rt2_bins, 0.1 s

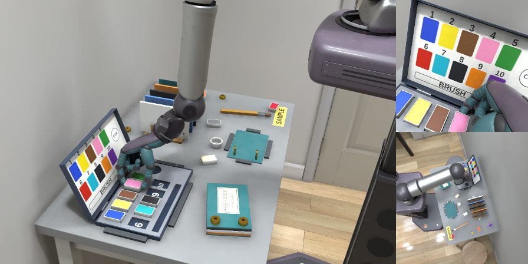R 493 257 29, -8 37 -92, 99 16 -2, 24, tips 15 20 124, 15 73 125, 6 44 68, -9 41 61, -21 40 55. Base. Camera 27 931 705, 34 -77 -54, -90 -43 4

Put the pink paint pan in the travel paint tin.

0 128 128 128 128 128 128 231 128 128 128 128 128 128 128 128 128 128 128 128 128 128 128 128 128 128
